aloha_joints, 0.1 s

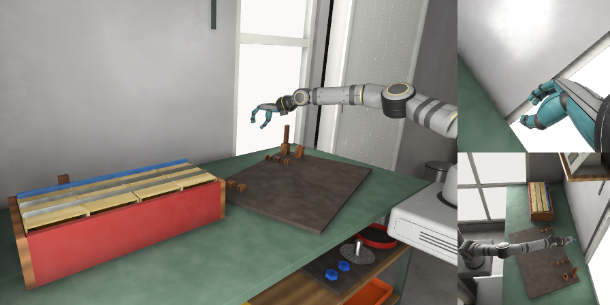R joints 22 72 59 44 -55 20 0, 781 50 176, 42 12 -90, 86 24 44, 30, tips 12 18 104, 20 60 106, 5 61 106. Torso joints 584. Base. Camera -88 904 428, 74 -60 -30, -62 -78 2
[0.376, 1.264, 1.028, 0.772, -0.960, 0.341, -0.007, 0.37, 0.012, 0.018, 0.104, 0.020, 0.060, 0.106, 0.005, 0.061, 0.106, 0.584, 0.000, 0.000, 0.000]

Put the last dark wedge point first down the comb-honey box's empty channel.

[0.375, 1.263, 1.027, 0.772, -0.960, 0.341, -0.006, 0.37, 0.012, 0.017, 0.104, 0.020, 0.060, 0.106, 0.005, 0.061, 0.106, 0.584, 0.000, -0.050, -0.001]
